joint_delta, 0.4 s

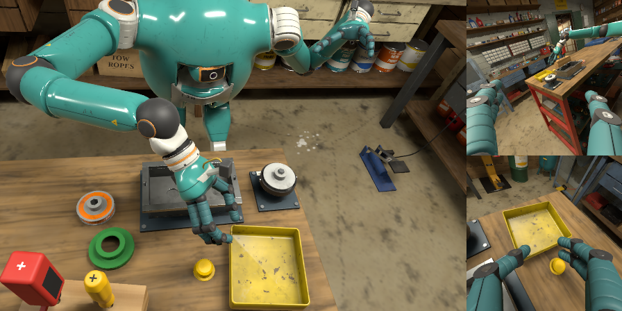R joints 116 57 -65 89 83 -57 90, 680 -20 114, 51 50 -70, 82 -54 20, 43, tips 0 -30 145, 12 29 147, -12 30 147. L joints -1 31 103 138 -40 83 -133, 216 375 198, 81 -58 -7, -56 -74 -37, 126, tips 0 75 145, 12 -74 147, -12 -74 147. Torso joints 343. Base. Camera 958 -128 665, -62 20 -76, 17 98 13

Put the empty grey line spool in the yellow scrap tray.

R544458480613412474677500t500500500i500500500m500500500 L499502501500501499501500 T499
